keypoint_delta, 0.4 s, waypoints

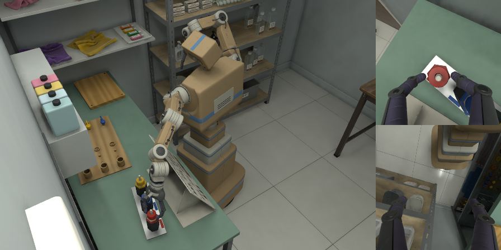R 1 1162 1891, 0 100 0, -68 0 -73, 126, tips 0 -74 146, 0 74 147. L -173 1276 779, -19 91 -36, -89 0 46, 50, tips 0 34 146, 0 -33 146. Base. Camera 1400, 0 68 73, 100 1 0

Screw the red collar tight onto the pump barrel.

R500500500500500499500500499i500500500 L474501505536499455560499525t500500500i500500500 B500500500
